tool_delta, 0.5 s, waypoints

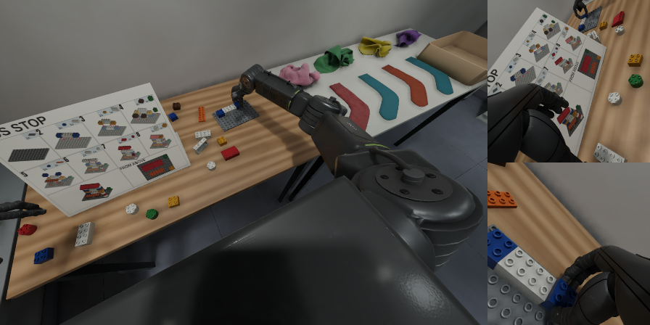R -26 527 635, 0 100 0, -52 0 85, 26, tips 13 20 104, 20 59 105, 6 59 105, -8 36 47, -18 35 43. L -469 369 42, 1 100 0, -24 0 -97, 81, tips 13 10 103, 18 -89 104, 3 -90 105, -11 -90 102, -24 -88 86. Base. Camera 560, 0 86 50, 100 0 0

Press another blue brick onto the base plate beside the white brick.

R500500507501501500485t502523493i498487497m499488496r500499501l500500500 L500500500500500499500 B500500500
